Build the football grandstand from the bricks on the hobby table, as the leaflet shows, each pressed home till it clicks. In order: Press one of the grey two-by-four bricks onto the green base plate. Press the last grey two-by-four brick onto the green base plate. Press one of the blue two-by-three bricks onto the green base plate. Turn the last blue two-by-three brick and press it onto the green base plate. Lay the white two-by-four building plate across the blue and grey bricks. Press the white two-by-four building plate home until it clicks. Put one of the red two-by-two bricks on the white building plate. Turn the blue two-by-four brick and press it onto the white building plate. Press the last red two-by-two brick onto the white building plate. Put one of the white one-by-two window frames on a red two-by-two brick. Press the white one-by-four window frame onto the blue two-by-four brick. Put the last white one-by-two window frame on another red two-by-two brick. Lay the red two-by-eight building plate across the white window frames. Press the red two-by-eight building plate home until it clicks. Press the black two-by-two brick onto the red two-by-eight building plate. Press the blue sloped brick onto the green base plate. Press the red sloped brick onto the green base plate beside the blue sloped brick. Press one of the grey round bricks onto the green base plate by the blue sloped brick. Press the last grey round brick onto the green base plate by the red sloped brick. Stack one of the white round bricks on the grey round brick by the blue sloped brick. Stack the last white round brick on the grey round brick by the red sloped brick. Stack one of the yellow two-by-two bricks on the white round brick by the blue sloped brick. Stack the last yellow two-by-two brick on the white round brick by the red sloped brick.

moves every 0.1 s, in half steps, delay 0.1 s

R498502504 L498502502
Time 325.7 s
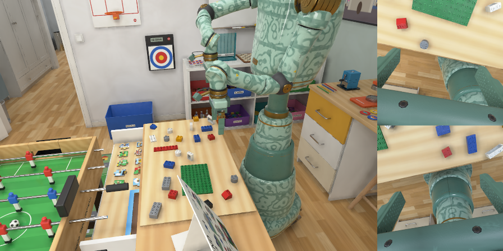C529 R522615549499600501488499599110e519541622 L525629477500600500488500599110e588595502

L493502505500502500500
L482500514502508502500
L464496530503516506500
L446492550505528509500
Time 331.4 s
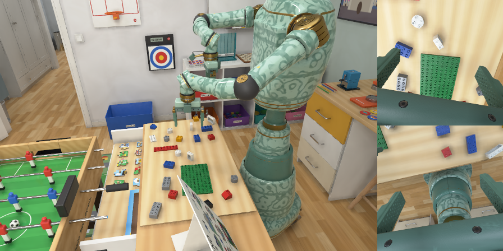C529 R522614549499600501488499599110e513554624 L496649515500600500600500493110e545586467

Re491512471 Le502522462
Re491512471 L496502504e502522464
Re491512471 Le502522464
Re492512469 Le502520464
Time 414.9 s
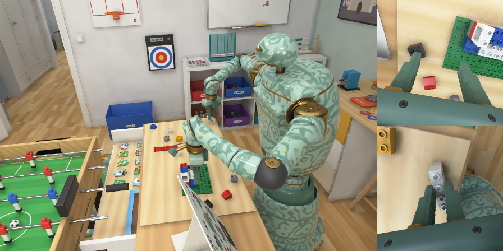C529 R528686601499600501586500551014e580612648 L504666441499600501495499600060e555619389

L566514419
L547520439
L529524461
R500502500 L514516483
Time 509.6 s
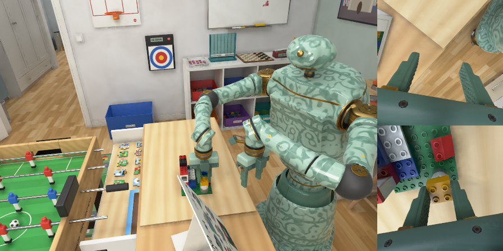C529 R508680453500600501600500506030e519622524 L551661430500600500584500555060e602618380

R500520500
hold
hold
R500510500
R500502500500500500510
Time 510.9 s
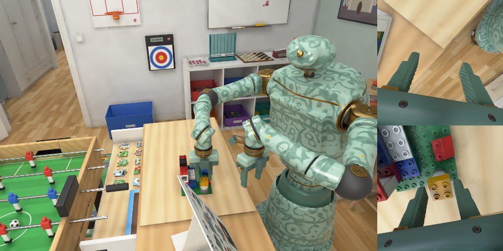C529 R509675455500600501600500506038e517616528 L550661429500600500584500555060e602618380

R498406588
R495416610500500498540
R497442612500500498540
R498472602502500500521
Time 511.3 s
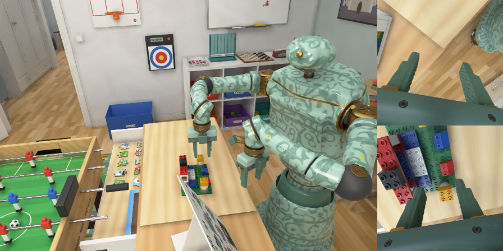C529 R507656474500600499600500506074e514608549 L550661430500600500584500555060e602618379

R497490576502500500500
R500498548
R501500522
R501500508
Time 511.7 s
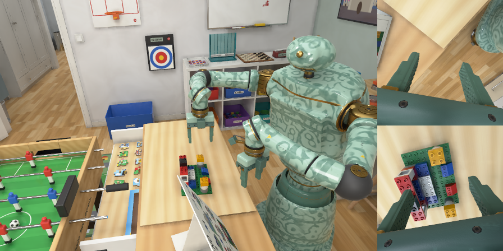C529 R507654488499600499600501506080e514607560 L550661430500600500584500555060e602619379

hold
hold
hold
hold
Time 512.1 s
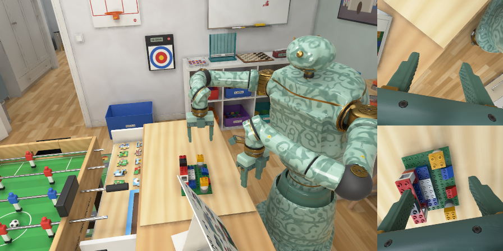C529 R507654489500600500600500506080e514607561 L550661430500600500584500555060e602618379

hold
hold
hold
hold
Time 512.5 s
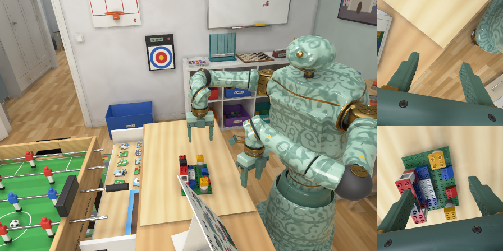C529 R507654489500600500600500506080e514607560 L550661430500600500584500555060e602618379

hold
hold
hold
hold
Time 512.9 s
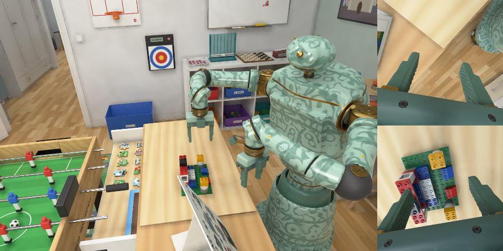C529 R507654489500600500600500506080e514607560 L550661430500600500584500555060e602618379

done
